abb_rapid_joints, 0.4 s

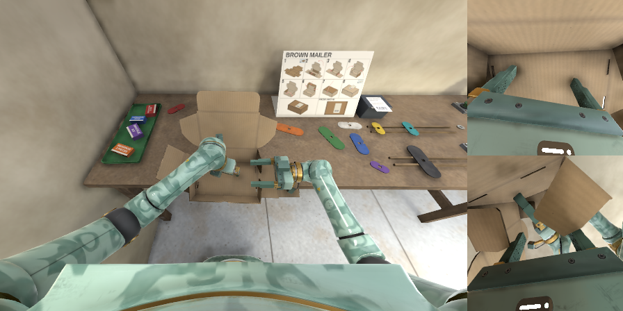R joints 12 17 -11 93 127 -92 129, 409 -71 91, 4 99 -11, -99 5 12, 81. L joints 34 11 -49 99 55 -113 71, 464 42 17, 30 -10 -95, -30 -95 0, 109. Torso joints 322. Base. Head 0 54. Camera 141 0 568, 58 0 -81, 0 -100 0
T_ROB_R: MoveAbsJ [11.8,16.6,-10.9,92.6,127.2,-92.0,129.2], vmax, fine, tool0;
T_ROB_R: g_MoveTo 81.4;
T_ROB_L: MoveAbsJ [34.2,11.1,-49.3,99.2,54.5,-112.7,70.6], vmax, fine, tool0;
T_ROB_L: g_MoveTo 109.3;
Set_torso [321.8];
Set_base [0.0,0.0,0.0];
Set_head [0.0,54.5];

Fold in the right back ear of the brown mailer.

T_ROB_R: MoveAbsJ [14.9,14.0,-11.9,87.0,125.2,-92.3,125.0], vmax, fine, tool0;
T_ROB_R: g_MoveTo 54.5;
T_ROB_L: MoveAbsJ [34.0,11.1,-49.7,97.7,54.0,-110.9,69.7], vmax, fine, tool0;
T_ROB_L: g_MoveTo 110.0;
Set_torso [320.3];
Set_head [0.1,54.5];
